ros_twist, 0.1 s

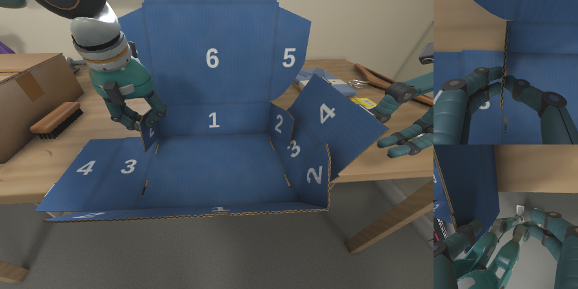R 394 -253 874, -2 54 -84, 3 -84 -54, 61, tips 0 -39 146, 12 39 147, -12 39 147. L 492 148 828, 32 2 -95, 2 -100 -1, 0, tips 0 4 142, 12 -9 145, -12 -10 145. Base. Head 0 42. Camera 191 0 1037, 74 0 -67, 0 -100 0

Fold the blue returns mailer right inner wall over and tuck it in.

right_twist: {linear: {x: -0.016, y: 0.164, z: 0.042}, angular: {x: -0.15, y: 0.00, z: 0.01}}
right_gripper: {position: 0.061}
right_thumb: {thumb_x: 0.000, thumb_y: 0.000, thumb_z: 0.000}
right_index: {index_x: 0.000, index_y: 0.000, index_z: 0.000}
right_middle: {middle_x: 0.000, middle_y: 0.000, middle_z: 0.000}
left_twist: {linear: {x: -0.056, y: -0.005, z: -0.063}, angular: {x: 0.07, y: -1.07, z: -0.05}}
left_gripper: {position: 0.000}
left_thumb: {thumb_x: 0.000, thumb_y: 0.000, thumb_z: 0.000}
left_index: {index_x: 0.000, index_y: 0.000, index_z: 0.000}
left_middle: {middle_x: 0.000, middle_y: 0.000, middle_z: 0.000}
cmd_vel: {linear: {x: 0.000, y: 0.000}, angular: {z: 0.00}}
head: {pan: 0.00, tilt: 0.00}
